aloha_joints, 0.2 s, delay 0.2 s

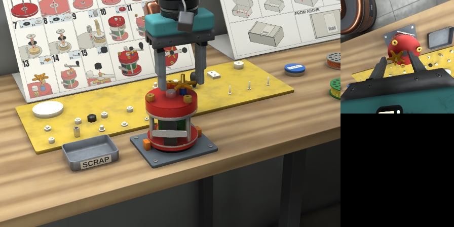R joints -28 0 105 0 75 52, 578 281 130, -1 0 -100, 41 91 0, 60. Base. Camera -62 898 515, 66 -60 -45, -69 -73 -3
[-0.496, 0.001, 1.832, 0.004, 1.310, 0.915, 0.55, 0.000, 0.000, 0.000]

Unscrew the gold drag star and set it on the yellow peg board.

[-0.493, -0.001, 1.835, 0.000, 1.305, 2.017, 0.55, 0.000, 0.000, 0.000]
